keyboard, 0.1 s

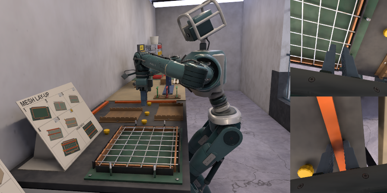R -15 426 1728, 1 100 0, 16 -1 99, 20. L -18 271 1067, 0 100 0, 15 0 99, 13. Base. Camera 436, -1 22 98, 100 5 0

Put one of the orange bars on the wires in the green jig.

R> r18 x19
